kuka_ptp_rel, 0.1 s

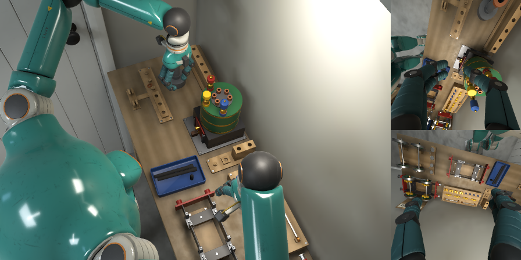R joints 125 98 -73 120 128 -109 -34, 295 -302 405, 1 -1 -100, 0 100 -1, 126, tips 0 -75 146, 12 74 147, -12 74 147. L joints 120 64 -94 102 -63 83 62, 443 155 273, -4 -3 -100, 100 6 -4, 30, tips 0 24 146, 12 -23 146, -12 -23 147. Torso joints 473. Base. Camera 30 -445 1277, 31 38 -87, 80 -61 2

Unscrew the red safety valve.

L: PTP_REL {A1 -0.88, A2 -0.94, A3 1.51, A4 -1.31, A5 -1.10, A6 1.32, A7 -10.05}
L: GRIP(30.3)
